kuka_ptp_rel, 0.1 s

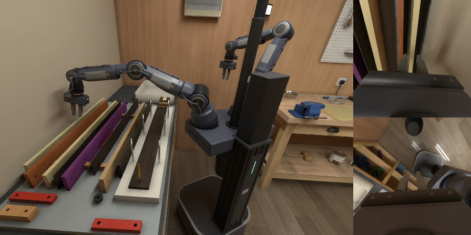R joints -2 0 10 114 -20 71 89, 341 -219 271, 0 1 -100, -94 -34 0, 21. L joints 53 53 -25 29 13 71 86, 379 793 137, 10 18 -98, 47 86 20, 24. Torso joints 586. Base. Camera -620 682 590, 78 -41 -47, -44 -90 4

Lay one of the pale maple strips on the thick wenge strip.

L: PTP_REL {A1 0.08, A2 0.22, A3 0.04, A4 -0.05, A5 0.03, A6 -0.18, A7 -0.02}
